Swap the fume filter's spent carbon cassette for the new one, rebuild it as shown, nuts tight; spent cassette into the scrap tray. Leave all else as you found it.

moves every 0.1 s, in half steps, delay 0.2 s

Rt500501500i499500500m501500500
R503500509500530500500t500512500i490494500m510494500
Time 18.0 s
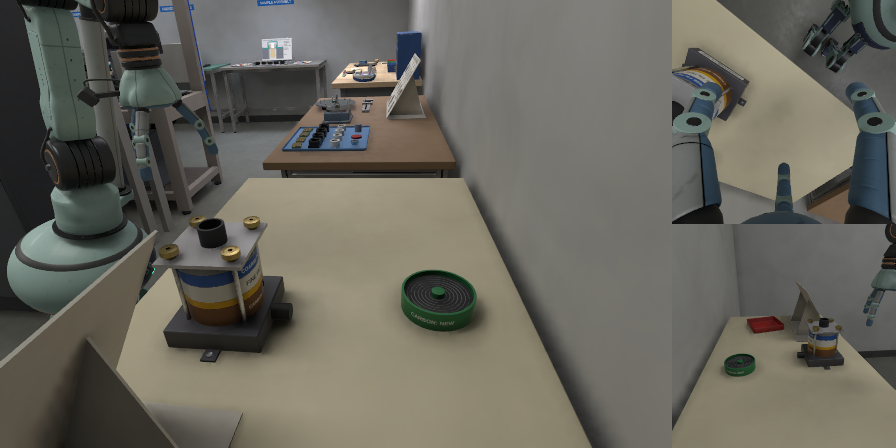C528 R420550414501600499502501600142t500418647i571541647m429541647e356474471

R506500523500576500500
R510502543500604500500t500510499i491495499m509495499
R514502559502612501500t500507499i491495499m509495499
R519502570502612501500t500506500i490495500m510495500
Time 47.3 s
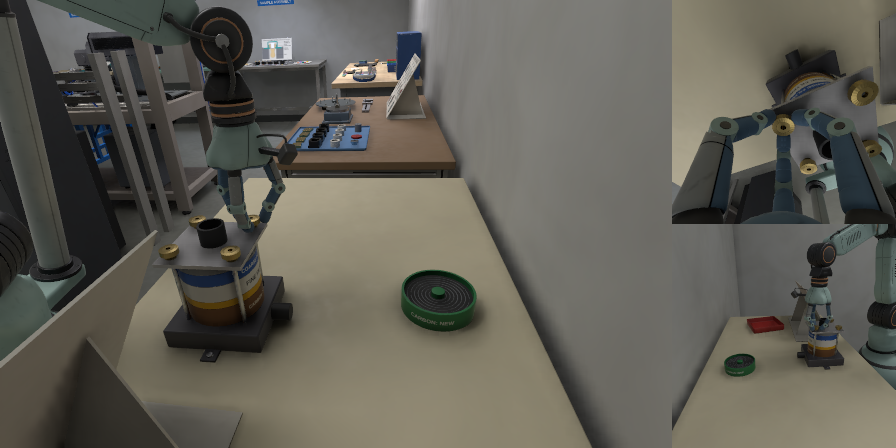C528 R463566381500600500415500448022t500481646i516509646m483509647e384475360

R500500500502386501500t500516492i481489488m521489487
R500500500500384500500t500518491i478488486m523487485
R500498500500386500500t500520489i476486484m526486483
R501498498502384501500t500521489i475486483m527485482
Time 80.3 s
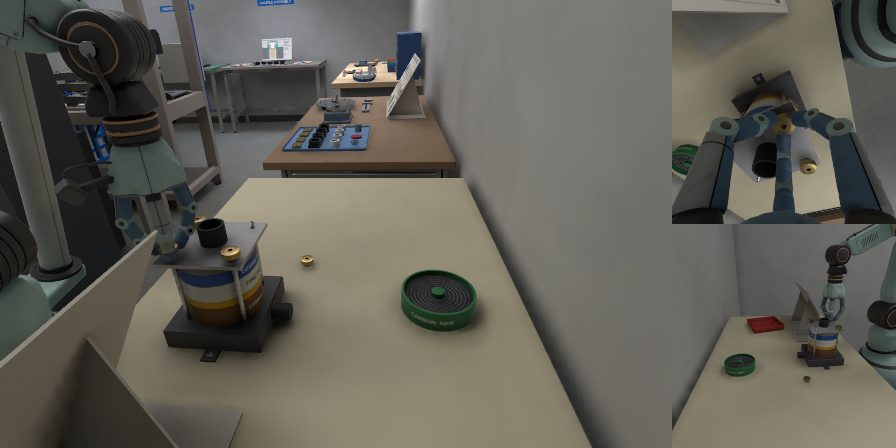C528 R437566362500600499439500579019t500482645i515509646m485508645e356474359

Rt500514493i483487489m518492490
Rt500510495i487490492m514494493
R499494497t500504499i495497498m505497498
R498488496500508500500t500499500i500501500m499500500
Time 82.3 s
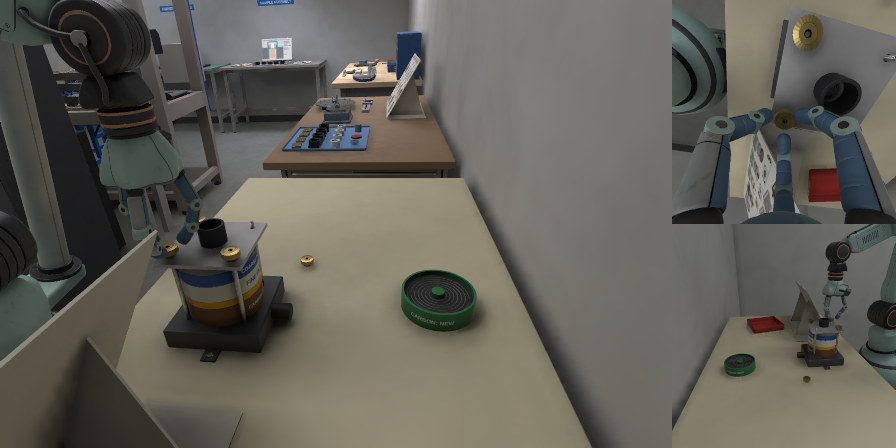C528 R437564362500600501579500439030t500477647i520511647m480511647e355474359

R500510500498620499500
R500504500498620499500
R500500500500618500500
R500500500500610500500t500505500i495497500m504498500
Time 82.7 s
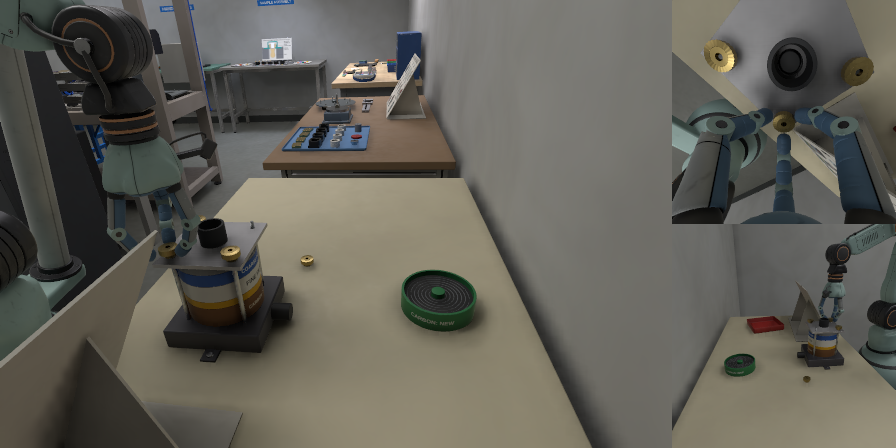C528 R437566362500600500502500400030t500477647i520511647m480511647e356474359

R500502500500570500500
R502504501t500506500i495497500m504498500
R502502501500492500500t500503498i496498498m503498498
R500502500500472500500t500511495i486492492m513492493
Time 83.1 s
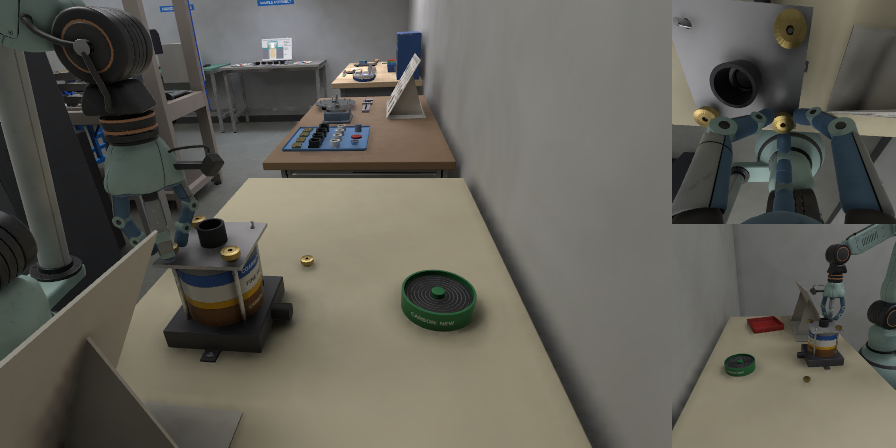C528 R437566362500600501442501419024t500480647i517509647m483510647e356474359

R500502500500436500500t500518490i477486484m523487485
R500500500500402500500t500522488i474484481m526485482
R500500500500386500500i475483481m526486482
R500498500500384500500t500522488i476482482
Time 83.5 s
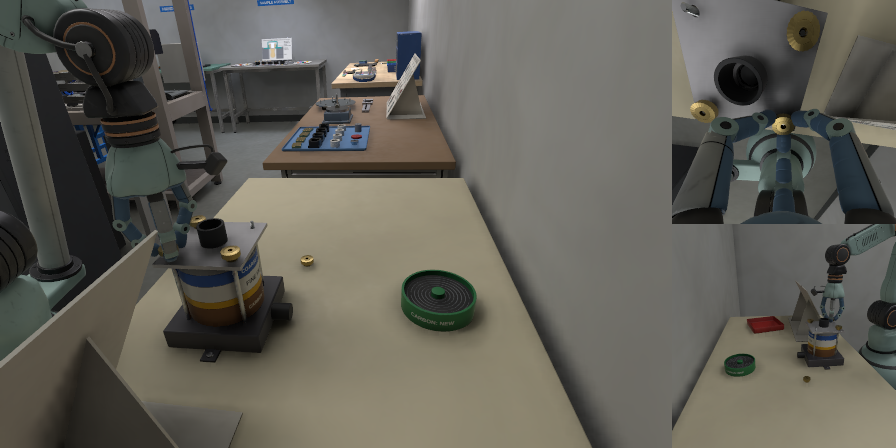C528 R437566362500600500473500404020t500481646i514510646m484509645e356474359

R500498500500384500500
R500498500502382501500i477481482
R500498500502384501500
R500498500503382499500
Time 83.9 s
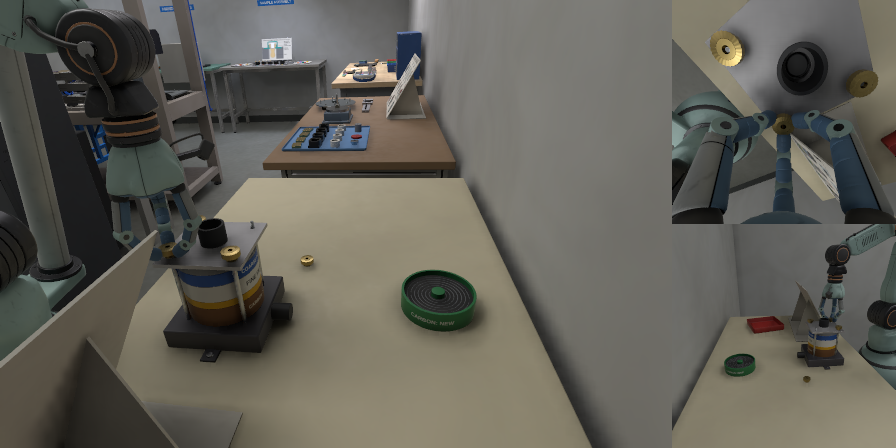C528 R437566362500600500555500417019t500482646i513511646m485508645e356474359

R497498501501382498500
R497498501500384500500i477480482
R500498500500384500500
R498498499500382500500
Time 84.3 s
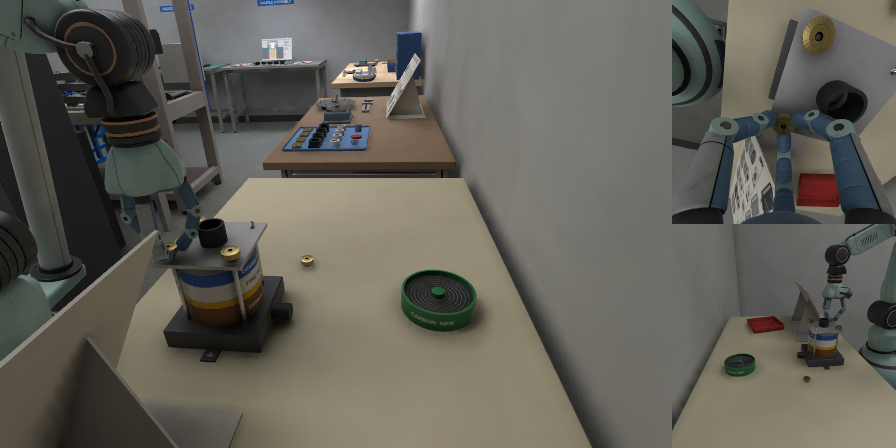C528 R437566362500600500599500489019t500482646i514511646m485509645e356474359

R498498499500382500500
R498498499500384500500i477479481m525486483
R498498499502384501500
R498498499500382500500
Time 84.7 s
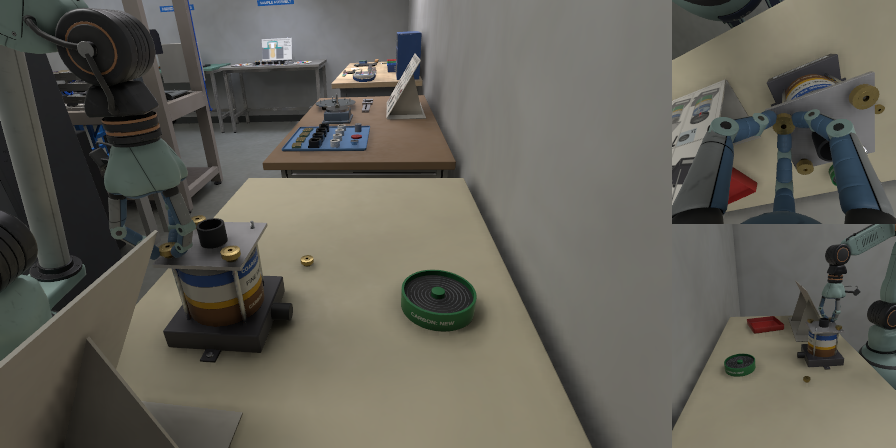C528 R438566362500600500573500569019t500482646i514510646m486509645e356474359

R498498499500382500500
R498498499500382500500
R499498497500384500500m523483484
R499498497500390500500
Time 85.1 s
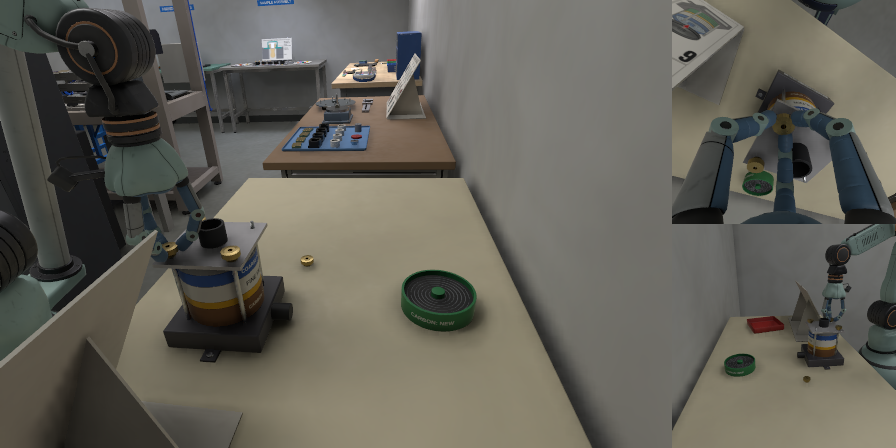C528 R437566362500600500494500600019t500482646i516507646m487511645e356474359

R499498497500432500500i474483482m521482484
hold
R501498498500496500500
Ri475483481m522481483
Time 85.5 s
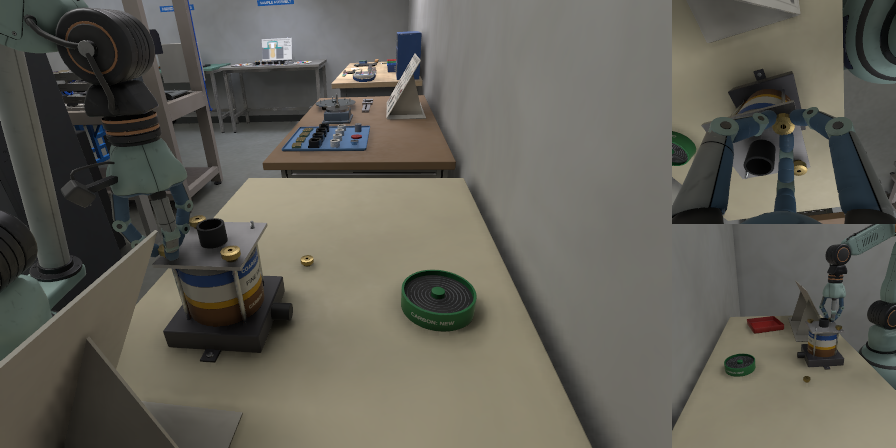C528 R437566362500600500436500577019t500482646i516507646m487511645e356474359

hold
Rt500517491i480487487m517486488
R499494497t500506498i493495497m506495497
R499488497500510500500t500499500i501500500m500501500
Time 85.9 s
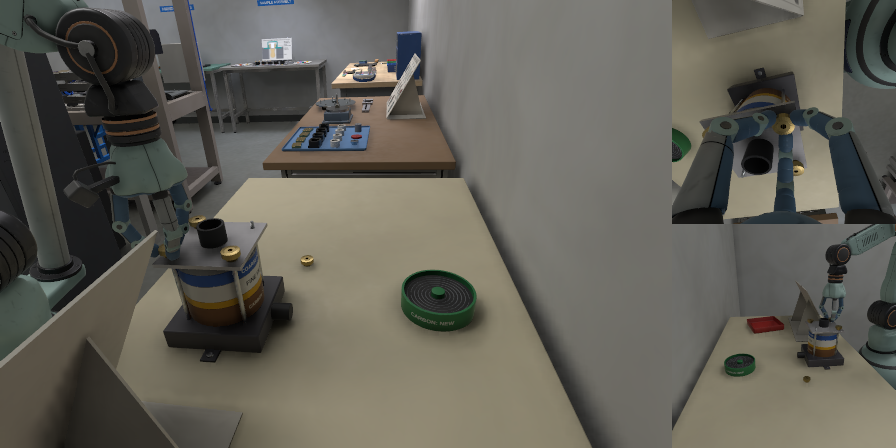C528 R437566362500600500435500576019t500482646i516507646m486510645e356474359

R499486497500552500500t500497500i503501500m498502500
R499488497500596500500i502501499
R500496500500614500500
R500500500499620502500t500499500i502502500m499500500
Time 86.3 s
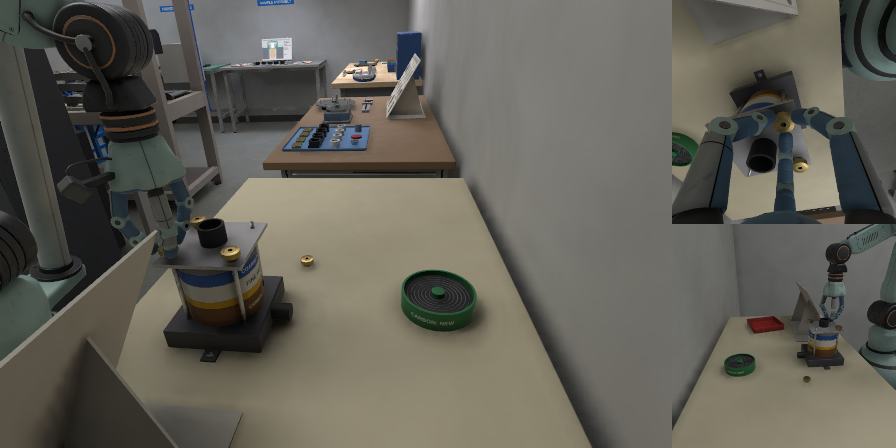C528 R437564362500600500457500590024t500479646i518508646m484512646e355474359

R500500500499620502500t500499500m497500500
R500500500498620499500i502502501m497500501
R500500500498618499500t500499501
R500500500500620500500m498500501
